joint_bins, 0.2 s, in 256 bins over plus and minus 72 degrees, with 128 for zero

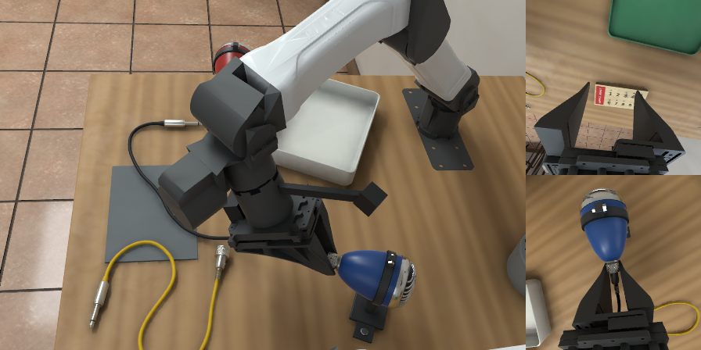R joints 35 46 60 88 65 56, 316 10 75, -43 22 -88, 41 91 3, 18. L joints 0 26 75 80 89 1, 398 294 112, -2 -2 -100, -2 100 -2, 75. Camera 493 394 663, -14 -66 -74, -99 11 9

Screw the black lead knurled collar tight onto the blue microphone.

127 124 139 117 124 126 163 128 128 128 128 128 128 255
